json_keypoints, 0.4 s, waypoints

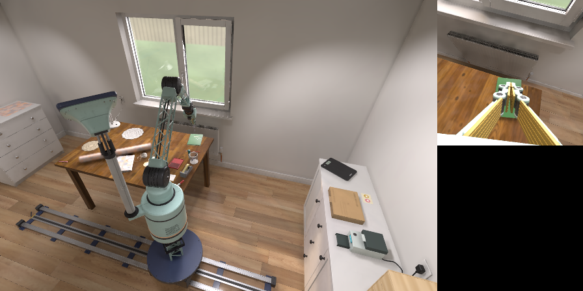R 852 -596 245, 44 -31 -85, -58 -82 0, 0. Base. Camera -1051 132 1438, 70 -38 -60, -48 -88 0
{"arm": {"points": [800.1, -558.9, 346.2, 858.1, -587.5, 244.6, 846.5, -603.8, 244.5]}, "base": [0.0, 0.0, 0.000]}

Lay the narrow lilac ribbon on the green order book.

{"arm": {"points": [800.0, -557.7, 210.9, 858.3, -587.3, 109.8, 846.6, -603.5, 109.8]}, "base": [-0.1, -0.1, 0.000]}
